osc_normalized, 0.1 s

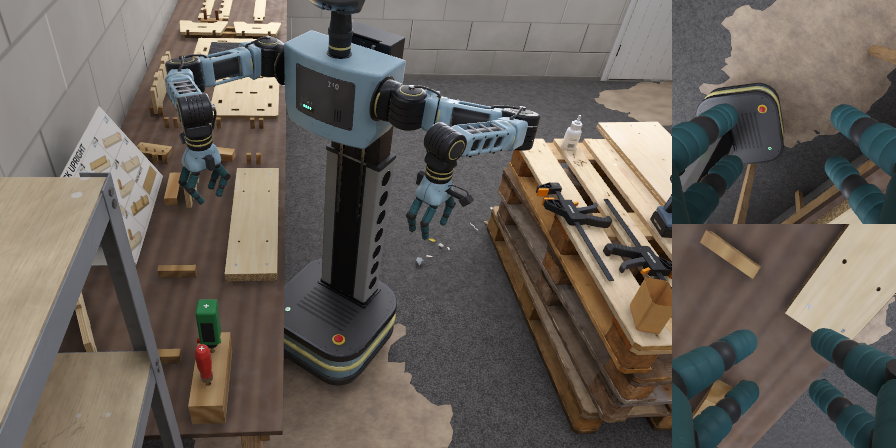R 525 -52 282, 0 1 -100, -96 27 0, 31, tips 18 -23 130, 19 24 130, -19 24 131, -19 -24 131. L 289 435 280, 0 0 -100, 99 -14 0, 54, tips 19 35 131, 19 -35 131, -19 -35 131, -19 35 131. Base. Camera 1245 798 1105, -64 -42 -65, -58 82 5

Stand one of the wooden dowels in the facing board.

[-0.051, -0.138, 0.000, 0.000, 0.001, -0.082, 0.58, 0.000, -0.028, 0.009, 0.000, 0.043, 0.016, 0.000, 0.043, 0.016, 0.000, -0.040, 0.016, 0.000, 0.000, 0.000, 0.000, 0.000, 0.000, 0.02, 0.000, 0.000, 0.000, 0.000, 0.000, 0.000, 0.000, 0.000, 0.000, 0.000, 0.000, 0.000, 0.000, 0.000, 0.000]
